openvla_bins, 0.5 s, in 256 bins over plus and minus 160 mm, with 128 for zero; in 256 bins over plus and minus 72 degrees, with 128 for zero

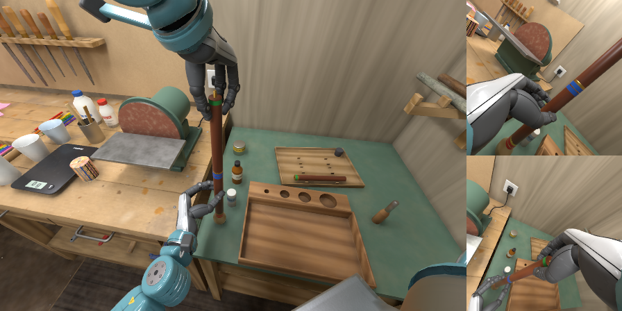R -33 -84 333, -3 71 70, 59 -55 59, 15, tips 15 30 124, 21 59 126, 4 61 125. L -48 93 502, 74 -40 54, 66 52 -54, 19, tips 16 -27 125, 24 -60 126, 4 -62 125. Base. Head -22 44. Camera 600, 0 -72 -69

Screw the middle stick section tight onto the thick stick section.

125 127 130 128 128 128 1 128 128 128 128 128 128 128 128 128 128 127 128 128 128 128 75 125 149 134 128 111 133 128 119 130 128 128 128 128 128
